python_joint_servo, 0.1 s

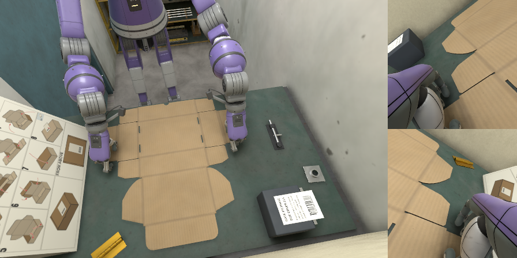R joints 51 12 -23 65 7 -71 34, 603 -190 869, -10 3 -99, 95 -29 -10, 28, tips 16 17 106, 16 76 108, 6 44 75, -10 40 66. L joints 61 17 -26 45 30 -57 1, 637 236 869, -11 1 -99, -99 8 11, 28, tips 16 -17 106, 16 -76 108, 6 -44 75, -10 -41 66. Torso joints 516. Base. Camera 977 33 1557, -52 11 -85, 24 97 -3
right.servo_j([0.892, 0.208, -0.408, 1.127, 0.114, -1.235, 0.592])
right.gripper.move(0.028)
right.move_thumb(0.016, 0.017, 0.106)
right.move_index(0.016, 0.076, 0.108)
right.move_middle(0.006, 0.044, 0.075)
right.move_ring(-0.010, 0.040, 0.066)
left.servo_j([1.070, 0.295, -0.460, 0.791, 0.516, -1.001, 0.021])
left.gripper.move(0.028)
left.move_thumb(0.016, -0.017, 0.106)
left.move_index(0.016, -0.076, 0.108)
left.move_middle(0.006, -0.044, 0.075)
left.move_ring(-0.010, -0.041, 0.066)
torso.move(0.516)
base.move(0.000, 0.000, 0.000)

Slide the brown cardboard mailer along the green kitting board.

right.servo_j([0.890, 0.205, -0.409, 1.113, 0.111, -1.219, 0.593])
right.move_index(0.016, 0.077, 0.108)
left.servo_j([1.071, 0.289, -0.460, 0.770, 0.517, -0.983, 0.014])
left.gripper.move(0.027)
left.move_middle(0.005, -0.043, 0.074)
